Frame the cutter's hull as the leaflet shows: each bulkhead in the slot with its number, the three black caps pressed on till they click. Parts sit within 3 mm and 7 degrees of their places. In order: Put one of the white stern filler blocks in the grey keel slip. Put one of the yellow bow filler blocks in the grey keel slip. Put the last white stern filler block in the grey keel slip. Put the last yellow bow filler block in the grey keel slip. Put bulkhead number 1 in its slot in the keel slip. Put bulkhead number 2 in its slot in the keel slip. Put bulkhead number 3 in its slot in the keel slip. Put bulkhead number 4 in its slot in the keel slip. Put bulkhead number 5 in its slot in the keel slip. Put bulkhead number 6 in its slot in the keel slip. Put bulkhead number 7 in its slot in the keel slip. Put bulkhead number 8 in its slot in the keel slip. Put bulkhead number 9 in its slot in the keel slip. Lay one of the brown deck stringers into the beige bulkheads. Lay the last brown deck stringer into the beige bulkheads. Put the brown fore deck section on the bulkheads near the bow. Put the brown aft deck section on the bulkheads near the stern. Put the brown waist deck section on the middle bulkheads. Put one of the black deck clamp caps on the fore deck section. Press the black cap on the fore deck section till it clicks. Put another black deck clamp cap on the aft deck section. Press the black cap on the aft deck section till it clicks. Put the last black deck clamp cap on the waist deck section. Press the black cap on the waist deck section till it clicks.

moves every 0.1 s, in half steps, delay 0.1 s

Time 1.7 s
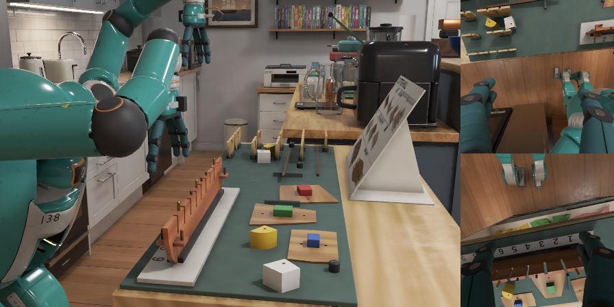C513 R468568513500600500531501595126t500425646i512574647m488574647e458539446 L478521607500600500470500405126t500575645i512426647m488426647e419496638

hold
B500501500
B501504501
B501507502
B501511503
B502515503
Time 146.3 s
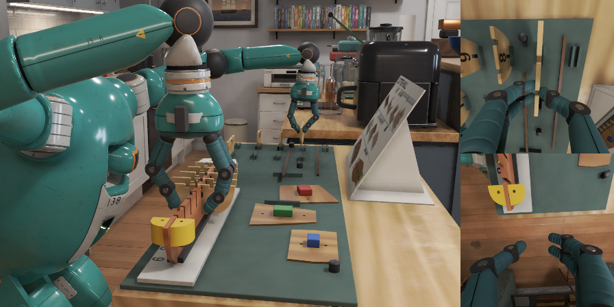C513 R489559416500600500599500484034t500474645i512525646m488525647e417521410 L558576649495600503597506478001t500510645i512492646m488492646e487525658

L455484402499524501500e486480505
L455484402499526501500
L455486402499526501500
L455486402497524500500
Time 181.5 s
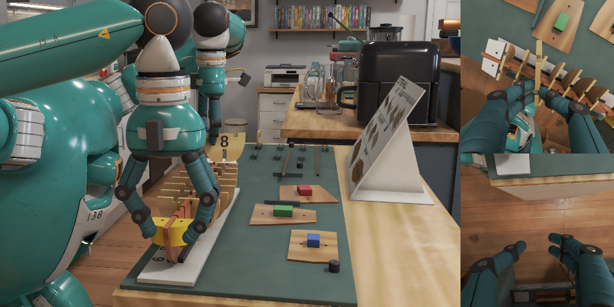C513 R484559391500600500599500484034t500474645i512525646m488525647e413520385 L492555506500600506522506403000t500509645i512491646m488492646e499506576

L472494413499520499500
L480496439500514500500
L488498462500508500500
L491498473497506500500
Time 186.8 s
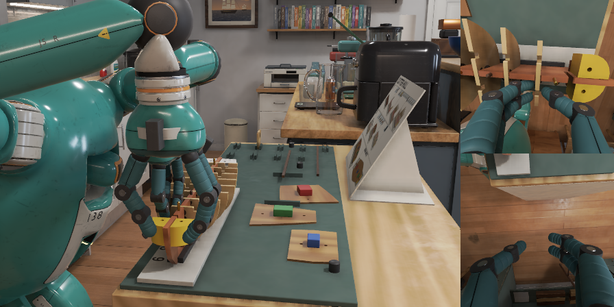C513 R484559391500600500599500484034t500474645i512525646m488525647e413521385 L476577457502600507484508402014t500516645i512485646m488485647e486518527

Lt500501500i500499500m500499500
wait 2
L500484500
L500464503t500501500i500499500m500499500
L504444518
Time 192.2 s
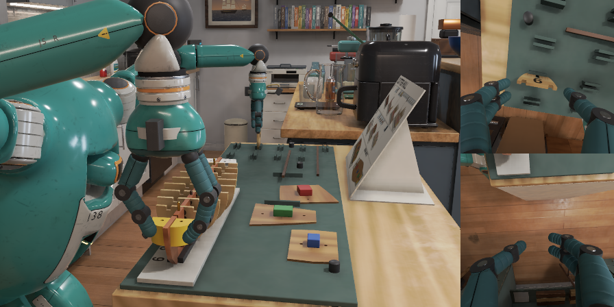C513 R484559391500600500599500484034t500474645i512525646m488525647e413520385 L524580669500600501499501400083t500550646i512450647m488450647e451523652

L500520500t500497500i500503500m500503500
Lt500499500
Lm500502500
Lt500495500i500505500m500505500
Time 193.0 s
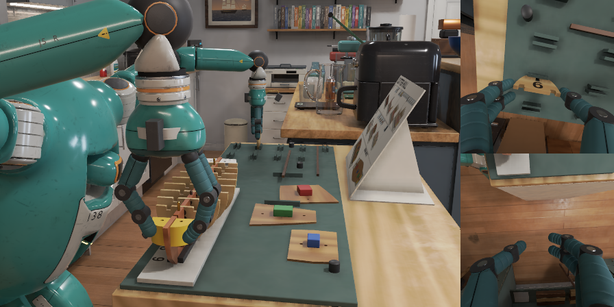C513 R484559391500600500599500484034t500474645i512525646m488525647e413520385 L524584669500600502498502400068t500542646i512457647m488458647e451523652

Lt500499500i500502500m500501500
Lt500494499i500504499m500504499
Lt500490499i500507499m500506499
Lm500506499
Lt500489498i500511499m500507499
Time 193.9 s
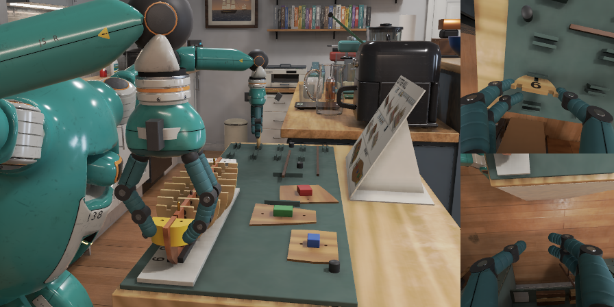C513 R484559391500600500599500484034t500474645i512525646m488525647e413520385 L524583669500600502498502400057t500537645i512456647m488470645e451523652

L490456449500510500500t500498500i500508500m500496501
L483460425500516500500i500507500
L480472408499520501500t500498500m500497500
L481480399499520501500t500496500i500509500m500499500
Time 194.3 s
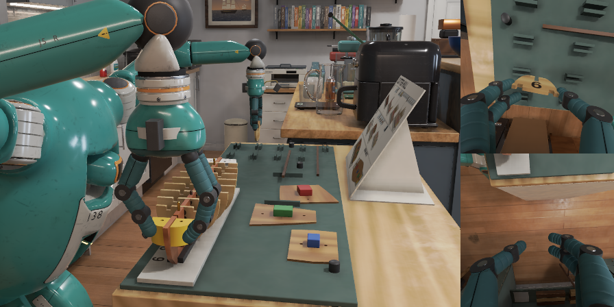C513 R484559391500600500599500484034t500474645i512525646m488525647e413520385 L522574657501600502489502401060t500539646i512457647m488467646e447521653

L482484398499520501500t500493499i500510499m500502500
L481484399499520501500t500490499i500512499m500504500
L481484399499520501500t500489498m500505499
L479484398500522500500i500511499m500503499
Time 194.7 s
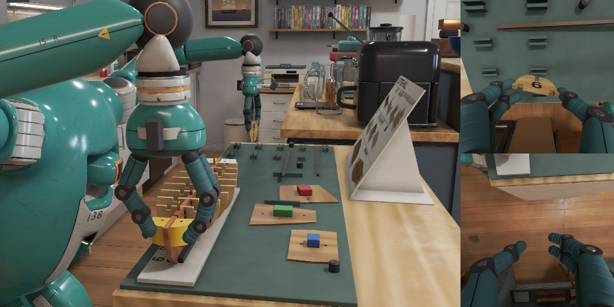C513 R484559391500600500599500484034t500474645i512525646m488525647e413520385 L518570635500600502474502403058t500539646i512458647m488468646e445520653

L479484398499522501500t500493499i500509499m500500499
L482484398499520501500t500496499i500508499m500497500
L483484399499520501500t500497500i500507500m500496501
L479484398499522501500t500498500m500496501
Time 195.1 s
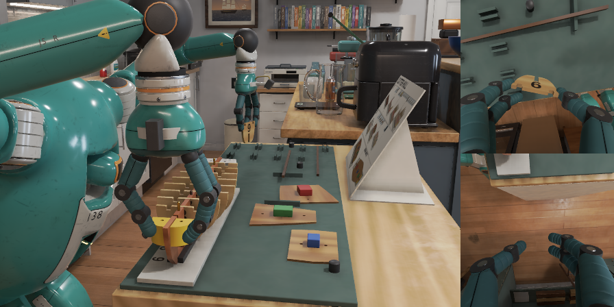C513 R484559391500600500599500484034t500474645i512525646m488525647e413520385 L513567612501600502459502409058t500538645i512457647m488469646e449520652

L481482399499520501500t500497500m500498501e548498481
L481484399499520501500t500493499i500510499m500501500
L482482395500522500500t500490499i500511499m500504500
L481484396500522500500t500489498i500512498m500505499
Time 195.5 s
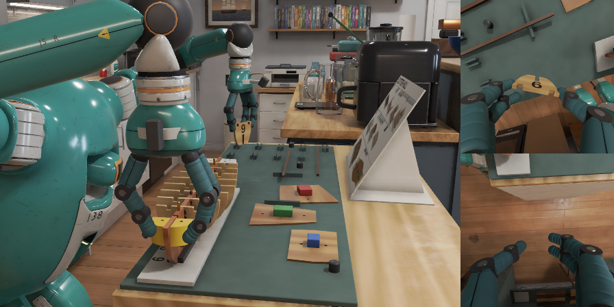C513 R484559391500600500599500484034t500474645i512525646m488525647e413521385 L509563590501600501445501416060t500539646i512458647m488467646e460520647

L481484399499520501500t500491499i500511499m500503499
L482484401499520501500t500493499i500509499m500500499
L482482398499520501500t500496500i500508500m500497501e569484436
L482484398500520500500t500497500i500507500m500496501
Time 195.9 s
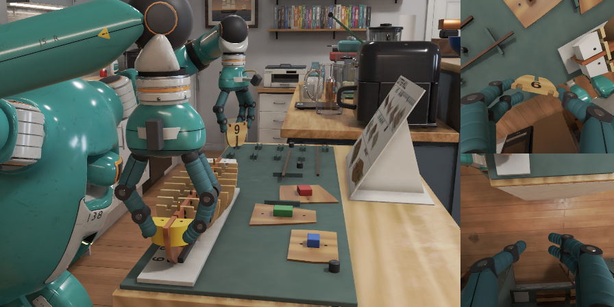C513 R484559391500600500599500484034t500474645i512525646m488525647e413521385 L504559567501600501433501426057t500538645i512457647m488470646e476519637

L482484398500520500500t500498500m500496501
L482484398499522501500i500506500
L482484398497522500500t500496500i500508500m500499500e548480412
L481486399499520499500t500493499i500510499m500502499
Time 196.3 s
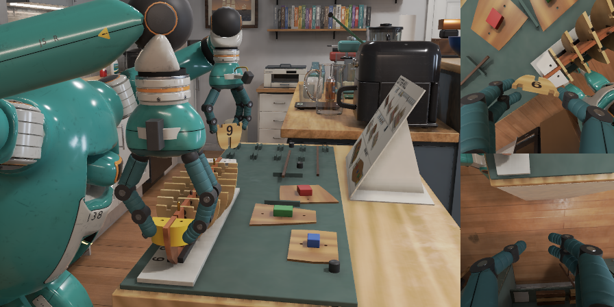C513 R484559391500600500599500484034t500474645i512525646m488525647e413521385 L500556544500600501422501438060t500539646i512457647m488466647e491515619

L481488399500520500500t500491499i500511499m500504499
L481492396499522501500t500490499i500511499
L482496395497522500500t500491499i500510499
L482498398499520499500t500493499i500509499m500500501e515488400
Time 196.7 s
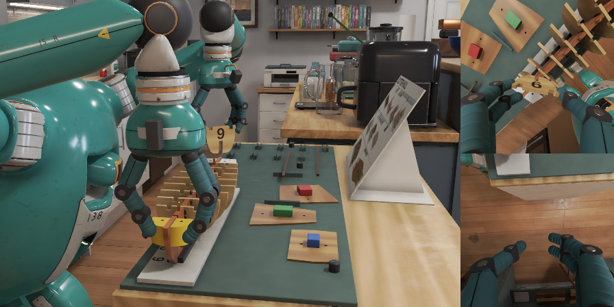C513 R484559391500600500599500484034t500474645i512525646m488525647e413521385 L496553522500600501413501451058t500538646i512457647m488469646e499512597

L481500396500520500500t500496499i500508499m500498500e507488398
L481500396499520501500t500497500i500507500m500497501e502494401
L481500396497522500500m500497500e495498399
L481500396499522499500t500497500i500506500e486496402
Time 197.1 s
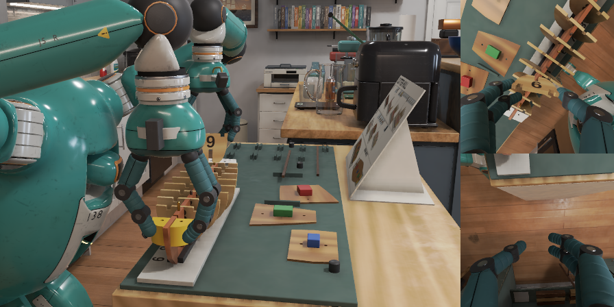C513 R484559391500600500599500484034t500474645i512525646m488525647e413520385 L491553499500600501406501465059t500539646i512457647m488468646e501510574

L481500396499520499500t500495499i500508499m500499500
L481500396499520499500t500492499i500510499m500502500
L481502396499522501500t500490499i500511499m500504500
L481500396499522501500
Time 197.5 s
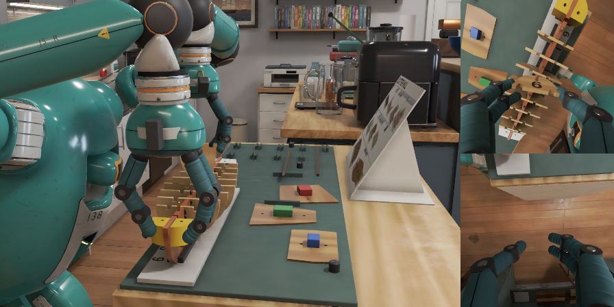C513 R484559391500600500599500484034t500474645i512525646m488525647e413521385 L487553476501600501402501481059t500539646i512458647m488467646e496509552

L481500396499520499500t500492499i500510500m500502500
L482502403499520499500t500495499i500508500m500499500
L485504415497518500500t500497499i500508499m500497500
L490506438497512500500i500507499m500496500
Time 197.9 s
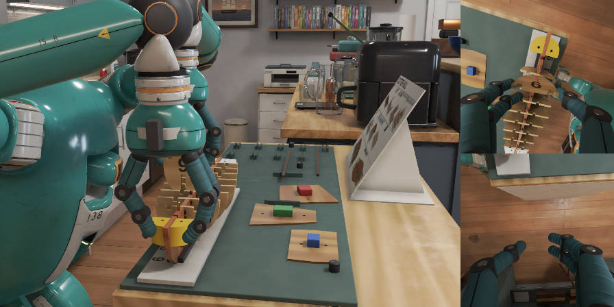C513 R484559391500600500599500484034t500474645i512525646m488525647e413521385 L482554455501600502400501496058t500538646i512457647m488469646e484511529

L495510463499508499500t500498500
L498518480t500496500i500507500m500499500
L499526487499502499500t500493499i500510499m500502499
L500524494t500489498i500511499m500504499
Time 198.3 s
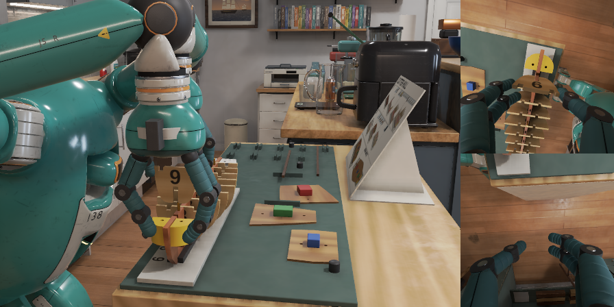C513 R484559391500600500599500484034t500474645i512525646m488525647e413521385 L481557447501600501400501501060t500540646i512458647m488466646e476513520

L500512500i500512499m500505499
L500502500t500490499i500511499m500503500
Lt500493499i500510499m500500501
Lt500495500i500508500m500497501
L499500501499500499500t500497500i500507500m500496501
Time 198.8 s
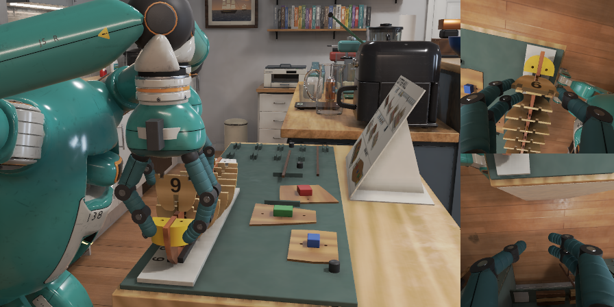C513 R484559391500600500599500484034t500474645i512525646m488525647e413521385 L481559447501600501400501502057t500538645i512457647m488471646e477515520

L496504504497498497500t500498500i500506500m500496500
L494506506
L497506503t500496500i500508500m500499500
L500506500501500499500t500493499i500511499m500502500
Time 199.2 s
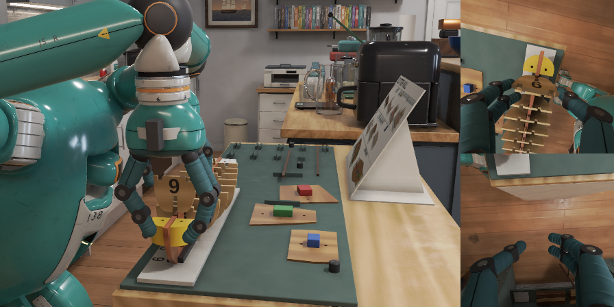C513 R484559391500600500599500484034t500474645i512525646m488525647e413521385 L480560447503600499400503501060t500539646i512457647m488466646e479515521

L500506500t500490499i500512499m500505500
L500506500t500489498i500512499m500505499
L500508500i500511499m500503499
L500514500t500493499i500509499m500499500
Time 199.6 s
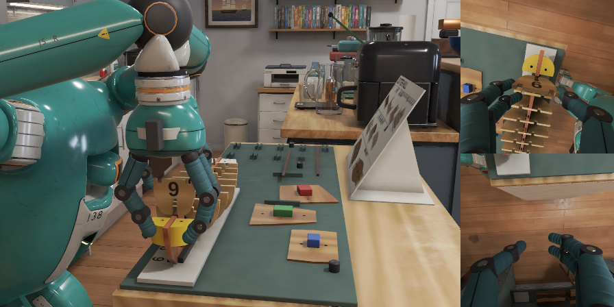C513 R484559391500600500599500484034t500474645i512525646m488525647e413521385 L480561447503600500400503501058t500538646i512458647m488470646e479515521

L500520500t500496500i500508500m500497501
L500524500t500497500i500507500m500496501
L500524500t500498500
L500520500i500506500m500497500
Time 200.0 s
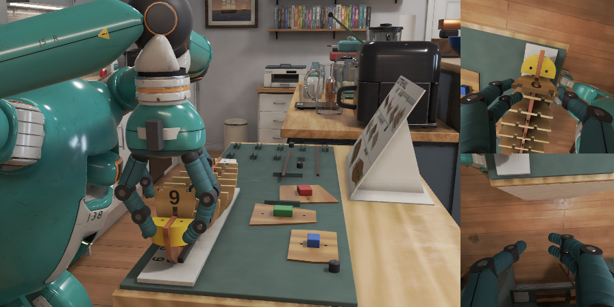C513 R484559391500600500599500484034t500474645i512525646m488525647e413521385 L480565447503600500400503501059t500539646i512457647m488468646e480517522

L500514500t500496500i500508500m500499500
L500512500t500494499i500510499m500501499
L500512500t500491499i500511499m500504500
L501516501t500490499i500512499
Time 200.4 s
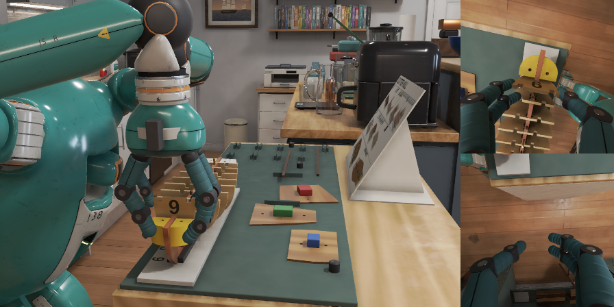C513 R484559391500600500599500484034t500474645i512525646m488525647e413521385 L480569447503600500400503501060t500539646i512458647m488467646e481519522

L501522501i500511499m500503500
L500524500t500493499i500509499m500500499
L501524499t500495499i500508499m500498500
L501520499t500496499i500507499m500496500
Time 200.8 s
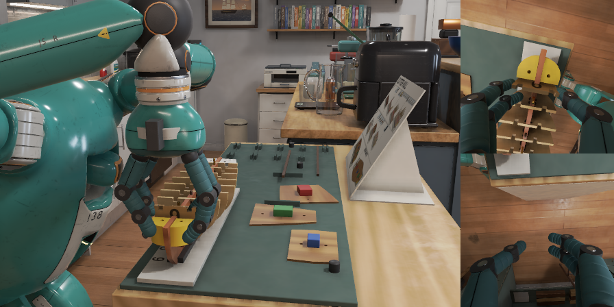C513 R484559391500600500599500484034t500474645i512525646m488525647e413521385 L480573447503600500400503501057t500538646i512458647m488470646e482521522

L500514500t500497500i500506500
L500508500
Lt500493499i500509499m500501500
Lt500490499i500511499m500504500
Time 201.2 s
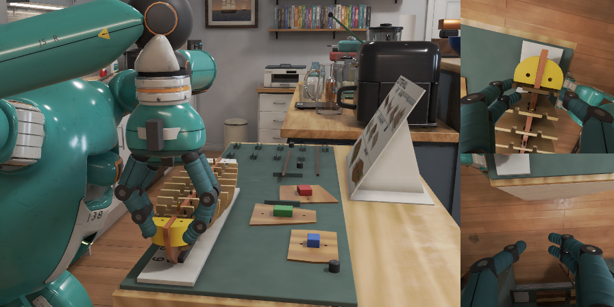C513 R484559391500600500599500484034t500474645i512525646m488525647e413521385 L480577447503600500400503501060t500540646i512458647m488467646e483523522

Lt500488499i500512499
Lt500490499
Lt500495500i500506500m500500499
Lt500501500i500501500m500498500
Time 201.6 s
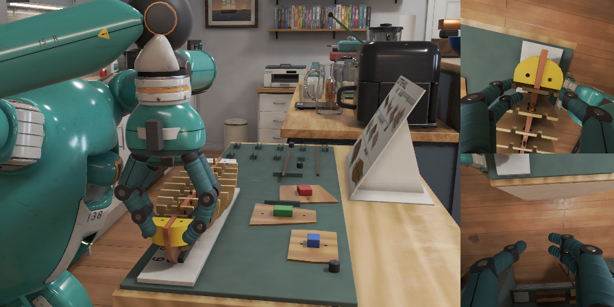C513 R484559391500600500599500484034t500474645i512525646m488525647e413521385 L480577447503600500400503501057t500538646i512458647m488470646e483523522

Lt500502500i500499500m500496500
Lt500503500i500497500m500495501
Lt500504500i500496500m500494500
L500502500t500508500i500492500m500487501
Lt500509500m500486500
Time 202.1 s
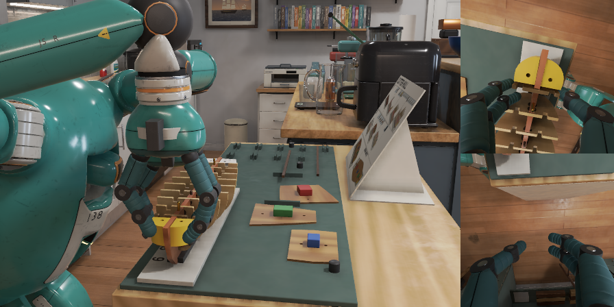C513 R484559391500600500599500484034t500474645i512525646m488525647e413521385 L480577447503600500400503501064t500542646i512455647m488466646e483523522

L500500500i500497500
Li500501500m500493500
Lt500501500
Li500501500
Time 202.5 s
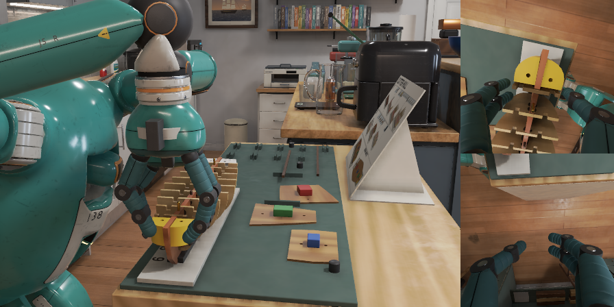C513 R484559391500600500599500484034t500474645i512525646m488525647e413521385 L480577447503600500400503501082t500550646i512450647m488453646e483523522

hold
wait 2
L500488500
L500472500
L500448500
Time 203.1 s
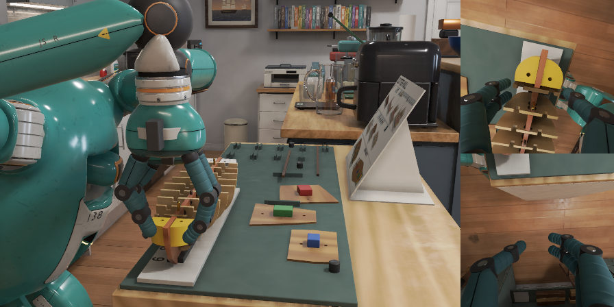C513 R484559391500600500599500484034t500474645i512525646m488525647e413521385 L480575447503600500400503501082t500550646i512451647m488451647e483523522

L500434500
L500444500
L500464500
L500482500
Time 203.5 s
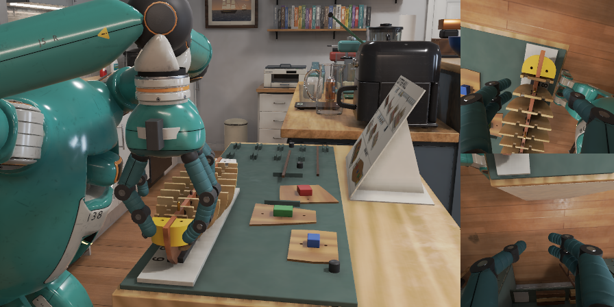C513 R484559391500600500599500484034t500474645i512525646m488525647e413521385 L480563447503600500400503501082t500550646i512451647m488451647e480517521

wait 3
Lt500501500i500499500m500499500
Lt500508501i500493501m500493501
Lt500515501i500485501m500485501
Lt500519501i500482501m500482501
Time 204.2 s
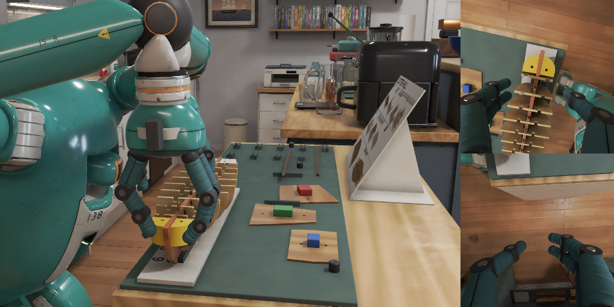C513 R484559391500600500599500484034t500474645i512525646m488525647e413521385 L480562447503600500400503501085t500552646i512449647m488450647e479516521

Lt500516499i500482499m500482499
Lt500510499i500488498m500488498
Lt500507498
Lt500504499
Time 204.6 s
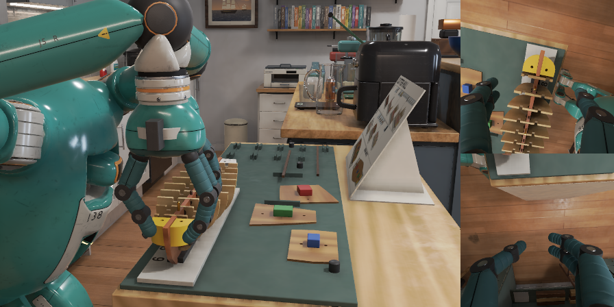C513 R484559391500600500599500484034t500474645i512525646m488525647e413521385 L480562447503600500400503501126t500572646i512429647m488429647e479516521

Li500499500
L503500509t500497501i500502501m500502501
L508500523t500492502i500506502m500506502
L518500547t500495500i500505500m500505500
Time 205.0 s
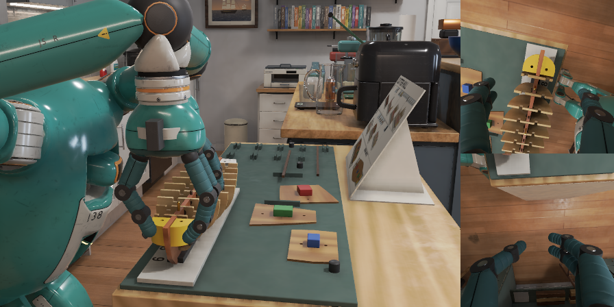C513 R484559391500600500599500484034t500474645i512525646m488525647e413521385 L480562448503600500400503501126t500575646i512426647m488427646e479516522

L527502571499502501500t500498500i500501500m500501500
L534502590t500493502i500506502m500506502
L536502598501502501500t500499499i500501499m500502499e556496596
L538500600501504501500t500498499i500506499m500503499e548498596
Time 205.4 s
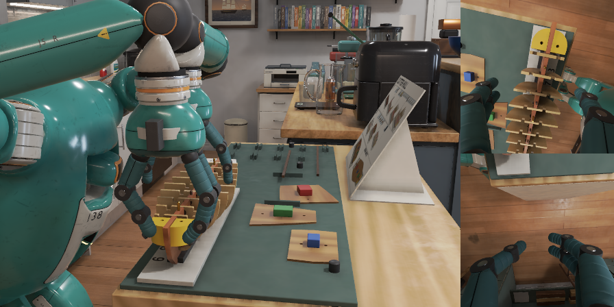C513 R484559391500600500599500484034t500474645i512525646m488525647e413521385 L486562462503600499400503502121t500569647i512431647m488431647e491515536

L536500598t500500498i500502498m500501498e539500595
L536502598501502501500t500492499i500508499m500503499
L536502598501502501500t500495500i500504500m500505500
L536502598501502501500t500490500i500505500m500506500
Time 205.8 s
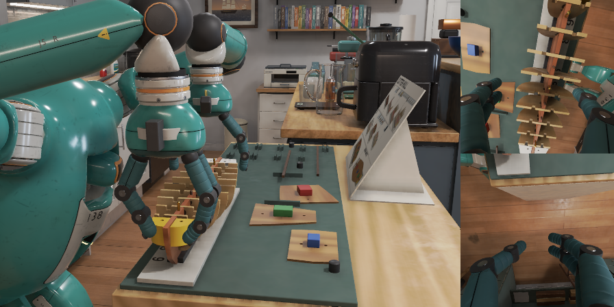C513 R484559391500600500599500484034t500474645i512525646m488525647e413521385 L494562483503600499400503504112t500565646i512437647m488435646e501515558

L536500598500502500500i500505500m500505500
L538500597500504500500t500492500m500510500
L538502597t500494500i500505500m500505500
L536502598501502501500t500494500i500505500m500506500e490504596
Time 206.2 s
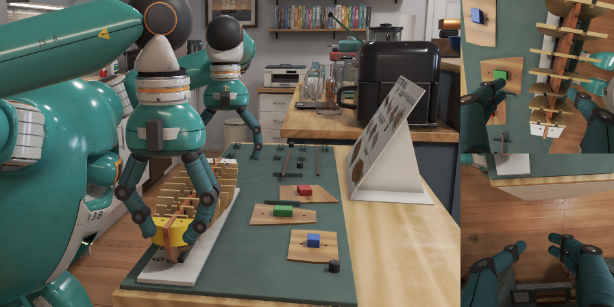C513 R484559391500600500599500484034t500474645i512525646m488525647e413521385 L502562505502600498400502506096t500556646i512443647m488442646e504518580

L535504597501502501500t500495500i500505500m500505500
L535504594501502501500t500494500i500505500m500505500
L534508590501502501500t500495500i500505500m500505500
L527508571500502500500t500495499i500505500m500506500
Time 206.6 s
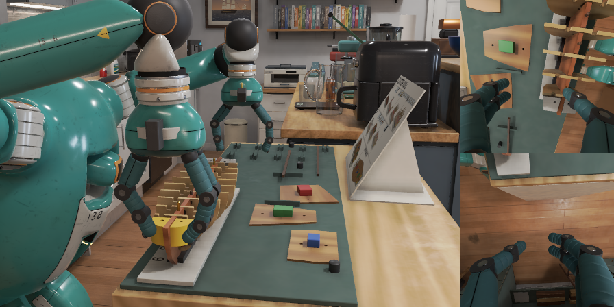C513 R484559391500600500599500484034t500474645i512525646m488525647e413521385 L510563526501600498400501508083t500549646i512449647m488449646e501520600

L518508547500502500500t500501500i500505500
L514508534t500501500i500505500m500505499
L516510540t500501500i500505497m500505497
L523514558500502500500t500493493i500505496m500506494
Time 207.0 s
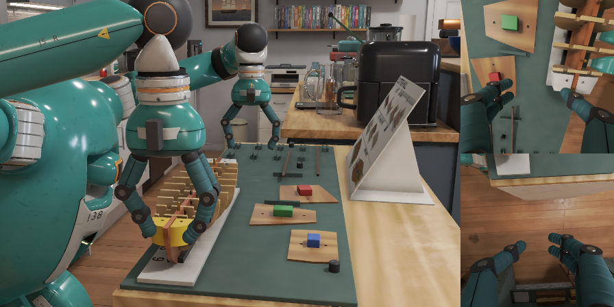C513 R484559391500600500599500484034t500474645i512525646m488525647e413521385 L515565539501600498400501509075t500547646i512454647m488455646e498523611

L530520580t500493494i500505493m500505493e466508560
L534524593500502500500t500494493i500505493m500504493e459506564
L535526594500502500500t500496493i500504493m500504493
L535528594500502500500t500497495i500504493m500504493
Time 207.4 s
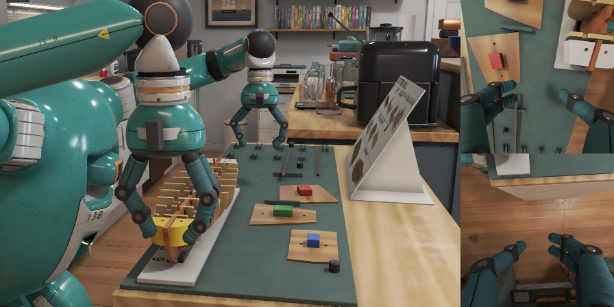C513 R484559391500600500599500484034t500474645i512525646m488525647e413520385 L521569555501600498401501511061t500540640i512461640m488462639e491525623

L535528594500502500500t500497496i500504493m500505493
L535528594500502500500t500491494i500505495m500505496
L537528593500502500500i500505497m500505498
L537526593500502500500t500492496i500505499m500504500
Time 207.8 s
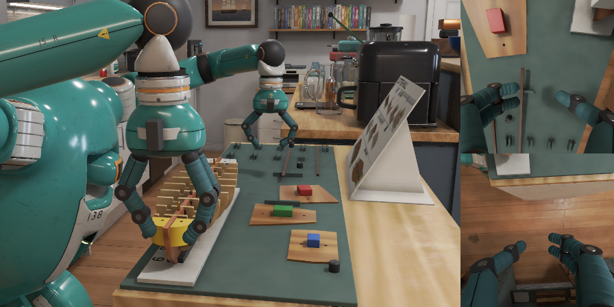C513 R484559391500600500599500484034t500474645i512525646m488525647e413520385 L529575576500600498401500512050t500535633i512467632m488468631e482528635

L535526594500502500500t500495499m500505500
L535528594500502500500t500495500i500505500m500505500
L537528593500502500500t500494500i500505500m500505500e483502514
L535528591500502500500t500496500i500505500m500505500e487500510
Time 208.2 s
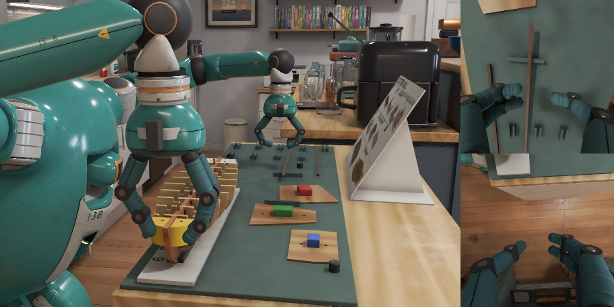C513 R484559391500600500599500484034t500474645i512525646m488525647e413520385 L537581596499600497401500514037t500526630i512472631m488473631e476530640

L534530587t500498500i500505500m500505500
L524534568501502499500i500505500m500505500
L515536538t500499500i500505500m500505500
L507526516500502500500t500498500i500505500
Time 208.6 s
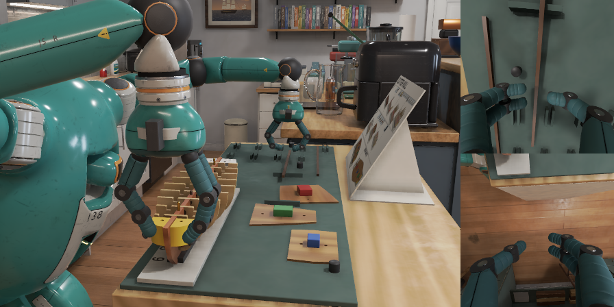C513 R484559391500600500599500484034t500474645i512525646m488525647e413520385 L544588614499600497401499515027t500523630i512478631m488479631e474531642

Lt500497500
L500502500t500500499i500502499m500502499
Lt500495497i500505498m500505498
Lt500499499i500502499m500502499
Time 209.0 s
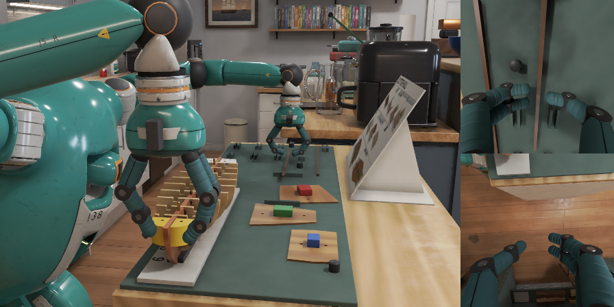C513 R484559391500600500599500484034t500474645i512525646m488525647e413520385 L545592616499600497401499516021t500520630i512482631m488482631e474532642

L500504500t500496499i500504499m500503499
L499514499501500499500t500500502i500498501m500498501
L499520499t500500501i500500501m500499501
L499520499t500500501i500498501m500498501
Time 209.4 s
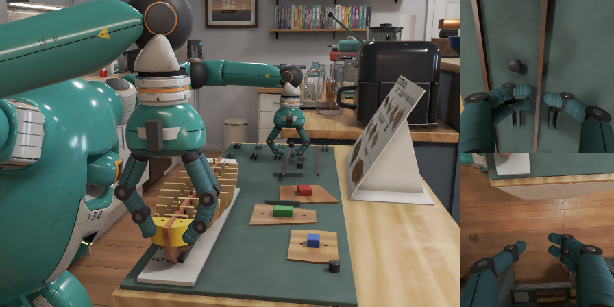C513 R484559391500600500599500484034t500474645i512525646m488525647e413520385 L545593616499600497401500516015t500518628i512485630m488485630e474532642

L500514500
L500506500
hold
Lt500495500i500504500m500504500
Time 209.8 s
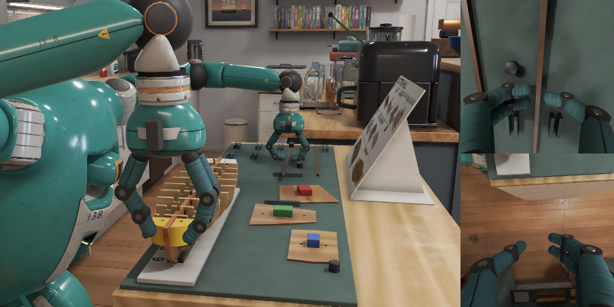C513 R484559391500600500599500484034t500474645i512525646m488525647e413520385 L545596616499600498401500516017t500518629i512484631m488484630e474533643

Li500505500m500505500
Lt500495500i500505500
Lt500496500i500505500m500505500
Lt500497500i500505500m500505500
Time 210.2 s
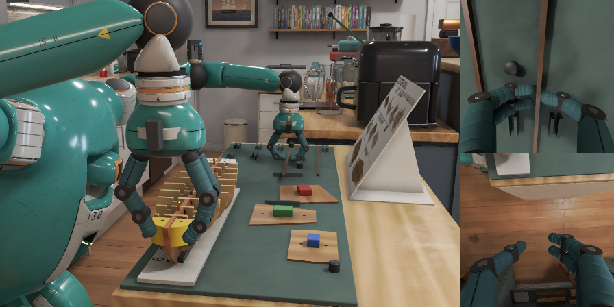C513 R484559391500600500599500484034t500474645i512525646m488525647e413520385 L545596616499600497401500516008t500513629i512488631m488488630e474533643

Lt500497500i500505500m500505500
Lt500496500i500505500m500505500
Lt500500499i500501500m500501500
Lt500499498i500502498m500501498
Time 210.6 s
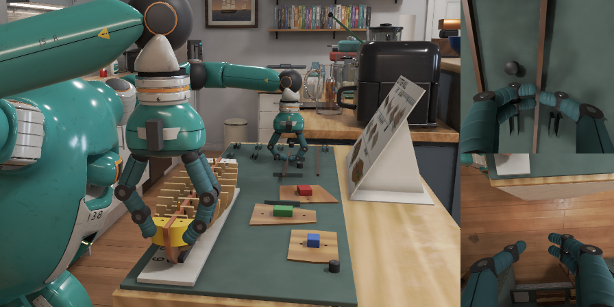C513 R484559391500600500599500484034t500474645i512525646m488525647e413520385 L545596616499600497401500516002t500511630i512492632m488492631e474533643

Lt500498498m500502498
Lt500497498i500503498m500503498
hold
L500502500
hold
L500500500
L500486500
L497470494
L485454470
